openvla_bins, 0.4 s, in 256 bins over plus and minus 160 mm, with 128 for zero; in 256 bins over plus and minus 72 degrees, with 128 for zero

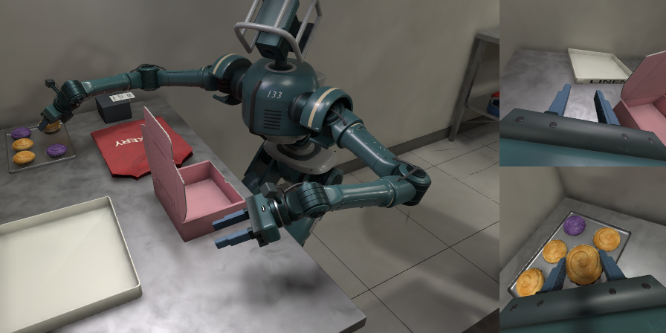R -718 -154 1425, -69 43 58, 34 -52 78, 58. L -63 143 853, -94 35 6, -16 -55 82, 45. Base. Camera 1596, 1 -83 -55

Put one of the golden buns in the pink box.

132 124 124 128 128 127 132 128 128 128 128 128 128 104 128 128 128
